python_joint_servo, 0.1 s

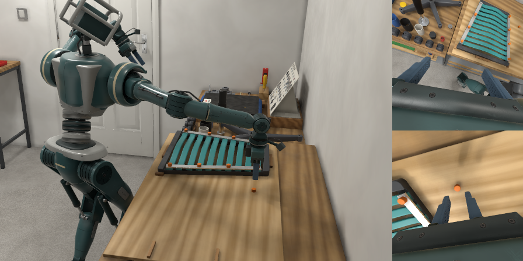R joints 86 109 -102 57 -81 78 12, 124 -775 888, 0 0 -100, -91 -42 0, 32. L joints 109 29 -71 125 -82 73 -135, 323 -36 1160, 26 -54 -80, -86 -51 7, 110. Torso joints 380. Base. Camera -1173 -1342 1641, 77 50 -38, 55 -83 3
right.servo_j([1.507, 1.911, -1.779, 1.001, -1.409, 1.360, 0.204])
right.gripper.move(0.032)
left.servo_j([1.899, 0.513, -1.235, 2.182, -1.431, 1.272, -2.364])
left.gripper.move(0.110)
torso.move(0.380)
base.move(0.000, 0.000, 0.000)

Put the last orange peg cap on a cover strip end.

right.servo_j([1.522, 1.888, -1.882, 0.978, -1.356, 1.287, 0.191])
